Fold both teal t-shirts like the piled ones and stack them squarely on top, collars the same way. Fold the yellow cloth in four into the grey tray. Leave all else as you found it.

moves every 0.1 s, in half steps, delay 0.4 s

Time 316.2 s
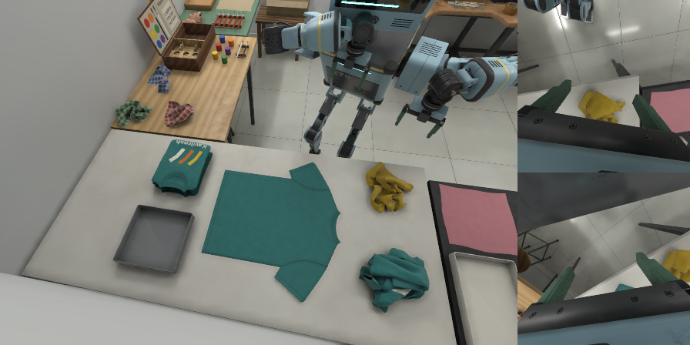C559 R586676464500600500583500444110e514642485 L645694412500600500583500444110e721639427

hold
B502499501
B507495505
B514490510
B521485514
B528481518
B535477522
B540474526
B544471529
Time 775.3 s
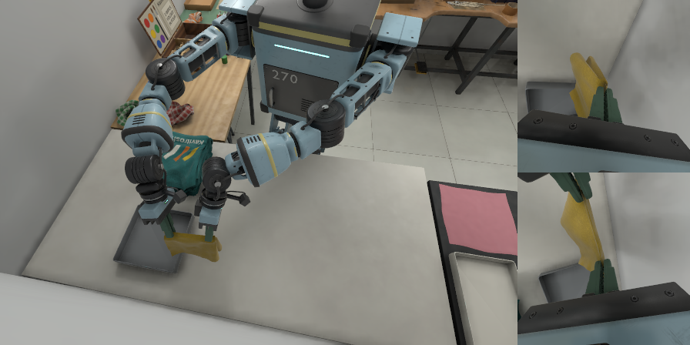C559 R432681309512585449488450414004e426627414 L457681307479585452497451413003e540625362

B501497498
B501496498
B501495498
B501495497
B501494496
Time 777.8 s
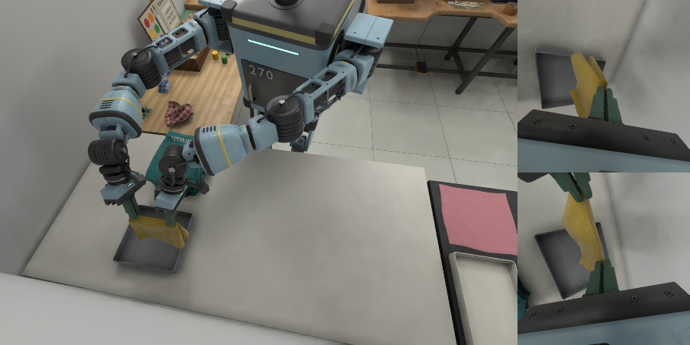C559 R402681323508585448481450415004e404627428 L427681318476585454491451414003e514625368

B501493496
L502500500498500500500 B501494497
B501495497
B501496498
B501497498
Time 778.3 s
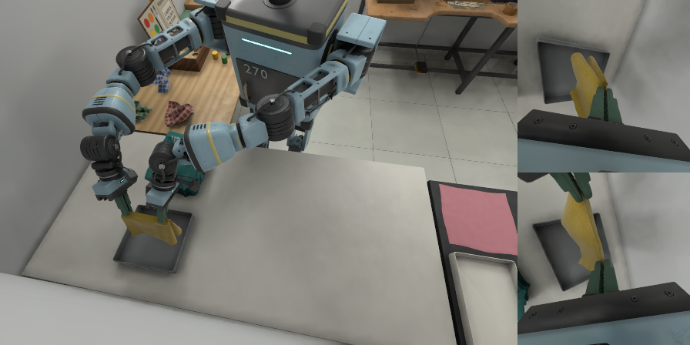C559 R395681326507585448480450416004e399627431 L420681321475585454489451414003e508625369

B501498499
hold
B500499500
hold
hold
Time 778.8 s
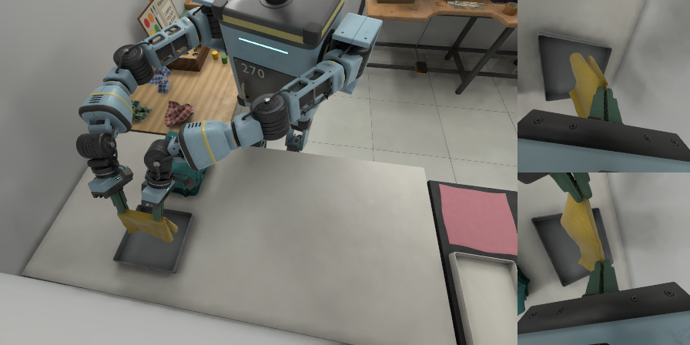C559 R392681328507585448479450416004e396627433 L417681323474585454488450414003e505625370

hold
hold
hold
hold
hold
hold
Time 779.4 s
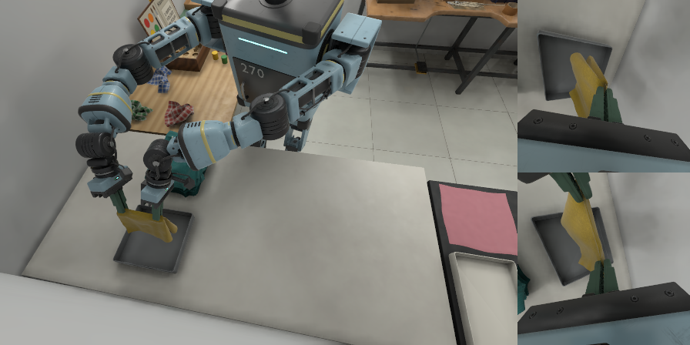C559 R391681328507585448479450416004e396627433 L416681323474585454488450414003e504625370

hold
hold
hold
hold
hold
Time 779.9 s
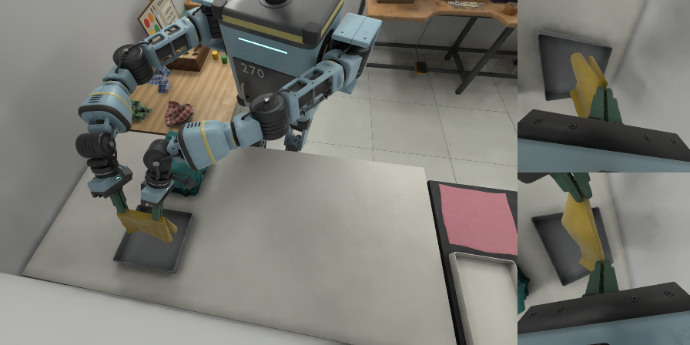C559 R391681328507585448479450416004e396627433 L416681323474585454488450414003e504625370

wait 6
R500498500 L500498500
R500496500 L500496500e504498492
R500496500 L500496500e507498482
R500498500e480506503 Le508500471
Re476506503 Le510498467
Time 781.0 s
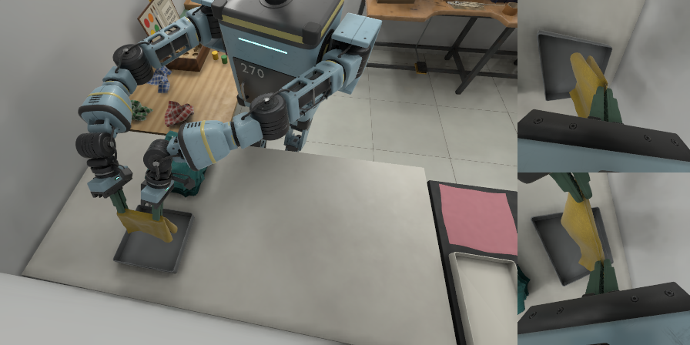C559 R391681328507585448479450416004e396627433 L416681323474585454488450414003e504625370

Re474508503 L500494500e510500465
Re474510503 Le510504465
R500494500e474514503 Le508508465
Re474518501 L500496500e506512468
Re476522501 Le506514470
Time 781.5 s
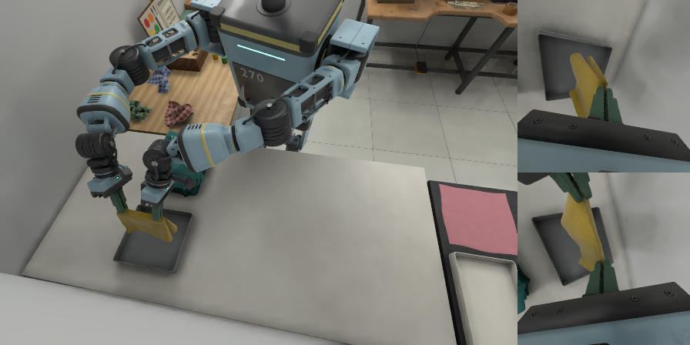C559 R391681328507585448479451416004e392628434 L416681323474585454489450414003e506625365

R500496500e478524501 Le504516472
Re480526499 L500496500e505520476
Re484528499 L500498500e503522480
R500496498e488526499 Le501522484
Re490526497 Le501522488
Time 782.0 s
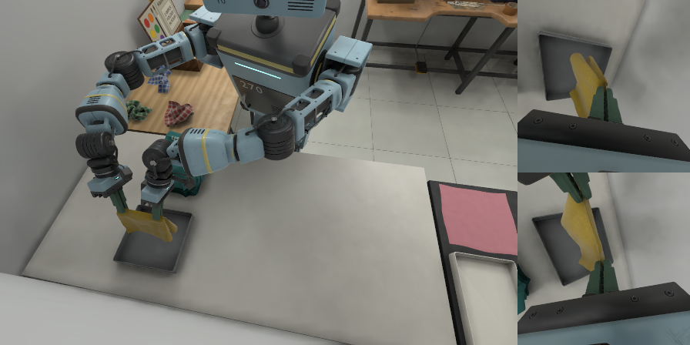C559 R391681328507585448479450416004e386632434 L416681323474585454488450414003e508628356

R502500500e492528496 L500500500e499524490
Re492526498 Le500520492
R500500500e494524496 L500500500e500520494
Re496528496 Le498524496
R500500500e496528496 Le498524496
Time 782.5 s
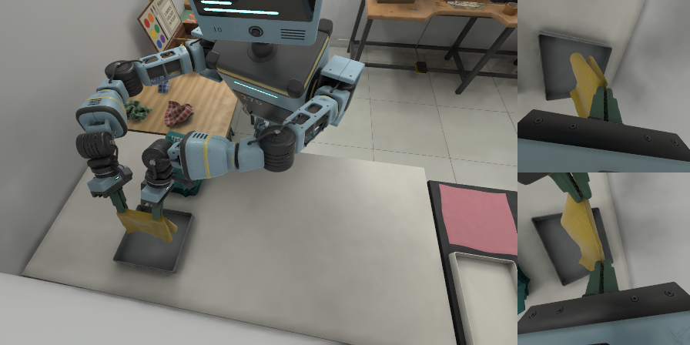C559 R391680328506585448479450416004e381640434 L417680323474585454489450414003e508634351

Re498524496 L500500500e498522498
Re498522496 Le498520500
Re500520496 Le498520500
R500500500e500516496 L498500500e496514502
Re500512498 Le496510502
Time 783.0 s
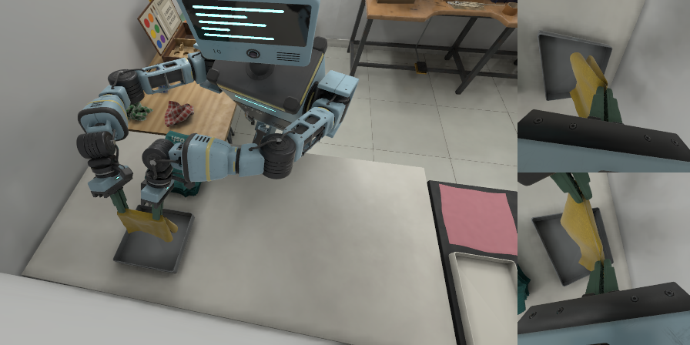C559 R391681328506585448479450416004e380647433 L417680323474585454488450414003e508640349

Re500512498 L500504500e498512500
Le500506500
R500504500
hold
hold
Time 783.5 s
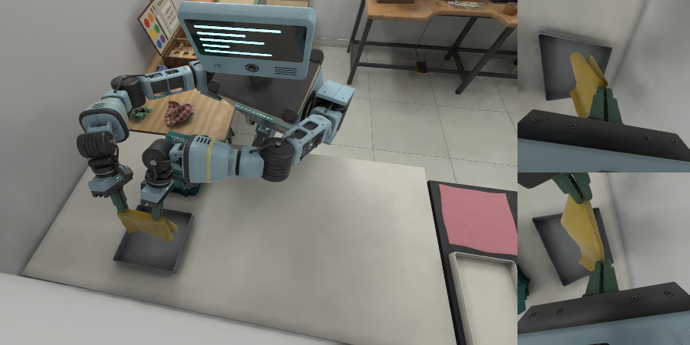C559 R391681328506585448479450416004e380652432 L416681323474585454489450414003e507645349

hold
hold
R497502490498500498500 L498502492
R493502480496500498500 L495502480498502500500
R488504469492502500500 L488506469494502500500
R486506461490502503500 L486508461490500503500
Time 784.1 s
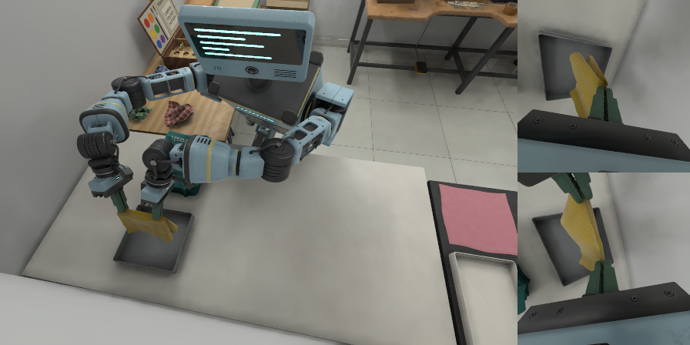C559 R391681328506585448479450416004e380653431 L416681323474585454489450414003e507645349

R484510459492502502500 L484510459490500503500
R484512459492502500500 L486510459492500502500
R486514459492502500500 L488514459494500500500
R486518461494500502500 L488518459494500500500
R486522463494500502500 L488522463494500502500
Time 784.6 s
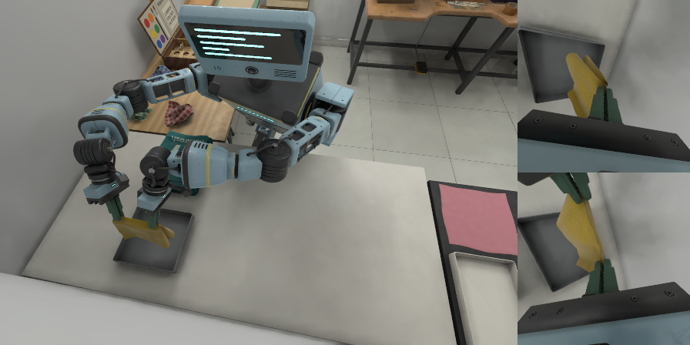C559 R389682321506582444479446419004e382654428 L414682316473582450489446417003e506647350

R488526467 L488526465494500502500
R491534474496502500500 L492532472
R495538480496502502500 L495538480496500500500
R495538488 L495538488496500500500
R498534492498500500500 L500532492
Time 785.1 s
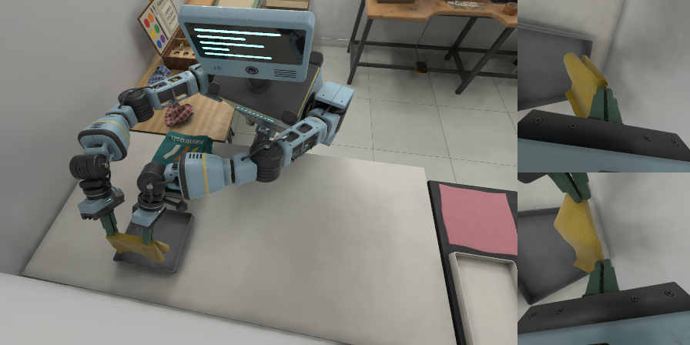C559 R385687310505579439479441422004e387658420 L410687305472580446489442419003e501652353

R500524496 L500524496498500500500
R500518500498500500500 L500518498
hold
R500504500 L500504502
hold
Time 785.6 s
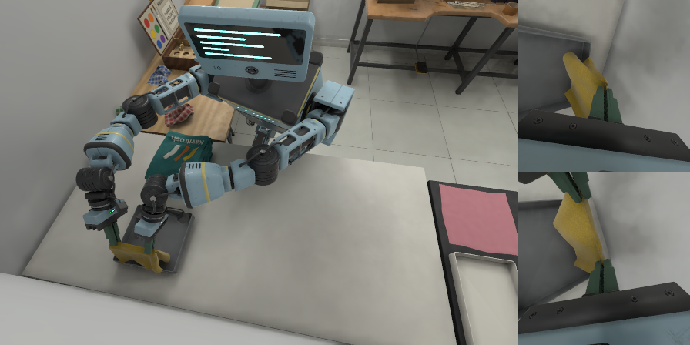C559 R384696306504578437479440423004e389663417 L409696301472578444489440421003e499658354

R500500500
hold
hold
R498498500
hold
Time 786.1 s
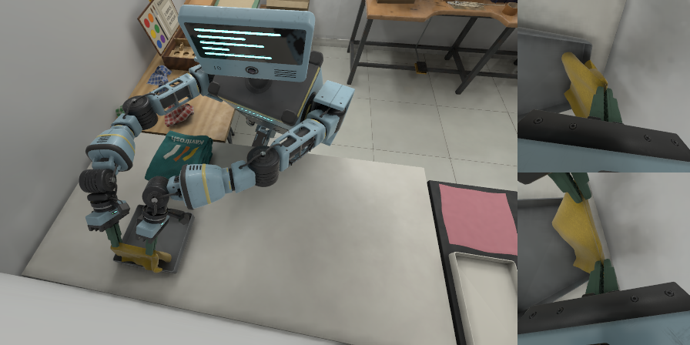C559 R384698306504577437479439424004e389664417 L409698301472578444489439421003e499659353

hold
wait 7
R500504504 L502504504
R501508510 L503508510
R503512516502500500500 L505514516502500500500
R503514520504500500500 L505514520504500500500
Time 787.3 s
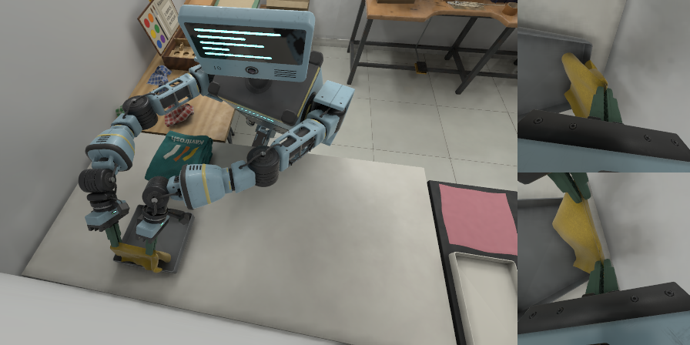C559 R384698306504577437479439424004e389664417 L409698301472578444489439421003e499659353

R503514524504500500500 L507512524504500498500
R504512528506500500500 L505510526506500498500e510496493
R504510528506500498500 L506510528506500498500e506490496
R506508528508500498500 L506510528508500498500e508496496
R505506526506500500500 L505510526508500498500
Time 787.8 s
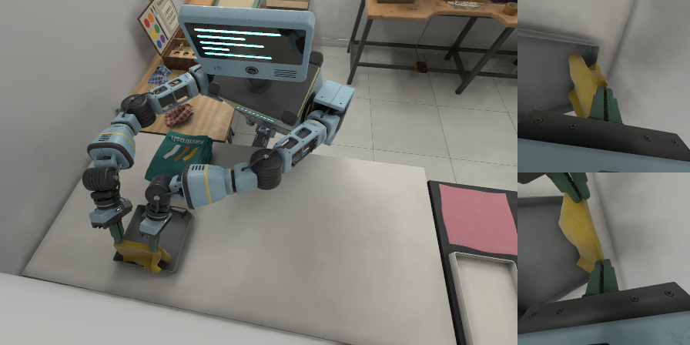C559 R384700310504579438479440423004e386665420 L410700305472579445489440420003e501660351

R506520528508498500500 L505518526508500498500
R503510522506500498500 L503510522506500500500
R503512518506500498500 L505514520506500500500
R503510512 L505512514
R501508510502500500500 L502508508502500498500
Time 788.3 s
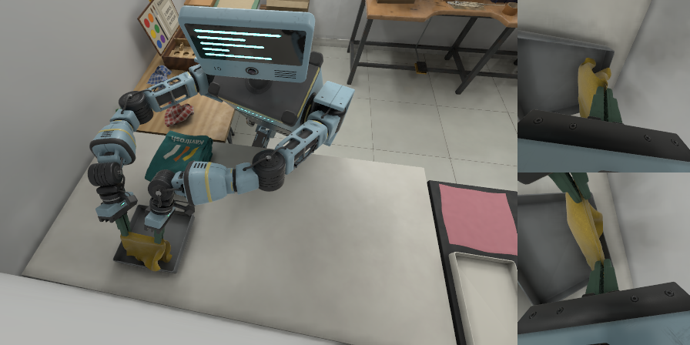C559 R386703317505582443478445419004e382666425 L411704312473582450488446417003e503659349

R498504506502500500500
hold
hold
hold
hold
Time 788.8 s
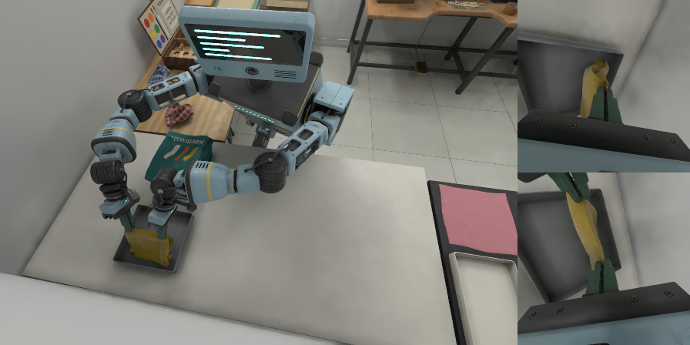C559 R387706321507584446478448417004e380666428 L412706316474584453488449415003e504660348

R500504506502500500500 L502504508502500500500
R503508514504500500500 L503508514504502500500
R503514522504500500500 L505514520506502498500
R505518526506500500500 L505518526506500498500
R506520528508500498500 L506520530506500498500
R505520526508500498500 L506522528508500498500
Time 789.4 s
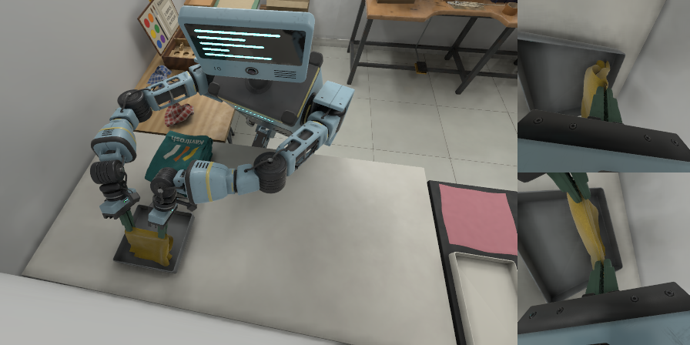C559 R387706322507585447478450416004e380666428 L412707317474585454488450414003e504660348

R503522526506500500500 L505524526508500500500
R503524526506500500500 L505524526506500500500
R503526526508498498500e493500514 L505524526506502498500
R505526524508498498500 L505526524506502498500
R503522520506500500500 L505524520506500498500
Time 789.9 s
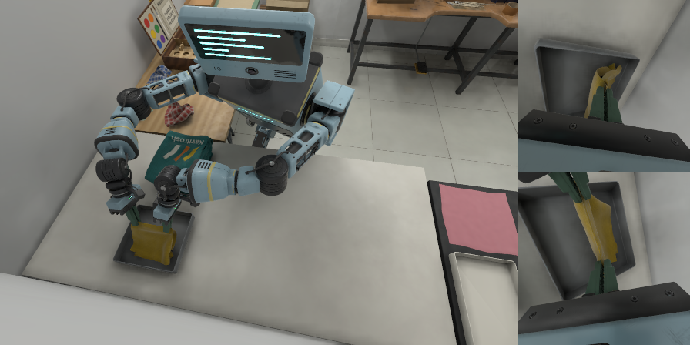C559 R388711329508587452478455414004e378668432 L414712324475588459486455412003e505662347

R503522516 L505520516506500498500
R503516512504500500500 L503516512
R500510508 L502512508502500500500
R500504504
R500502502 L500502502
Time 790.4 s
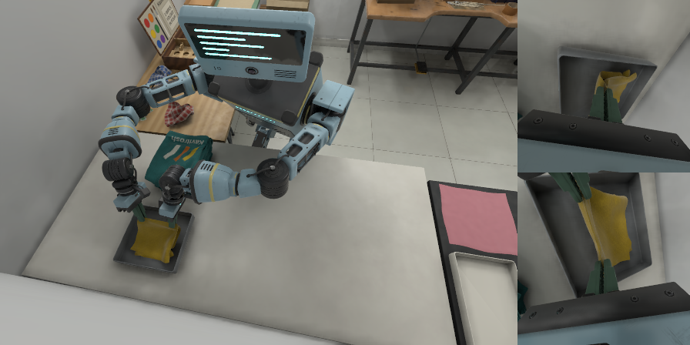C559 R389718335509590457478460411004e376669436 L415718330476590464485460410003e506665346

hold
hold
R500502504504500500500 L502502504504500500500e498492500
R500506508508500498500 L502506508508500498500e498496502
R503510512512500497500 L503510512512502497500
R503516516514498497500 L503516516514502497500
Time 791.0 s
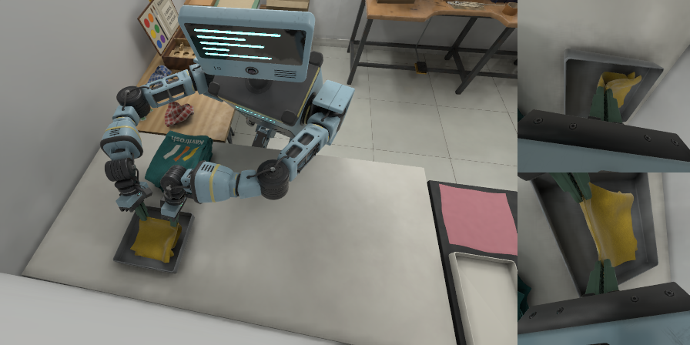C559 R390720337509590458478461411004e375670437 L415720332476591465485461409003e506667346

R503518516516498497500 L503516514516502497500
R503520516516498497500 L503518514516502497500
R503520514516498497500 L503522514514500497500
R503522512514500497500 L503522512512500497500
R503520510512500499500 L503520510512502497500
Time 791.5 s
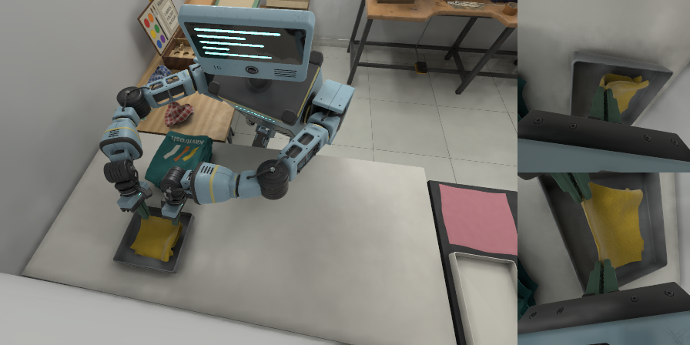C559 R390722339511593465478468408004e376669436 L416722334477593473484469406003e506668346

R500518506510500499500 L502518506510502497500
R500514504 L502514504506500498500
R500510502504500500500 L500510504504500500500
R500506502 L500506502502500500500
hold
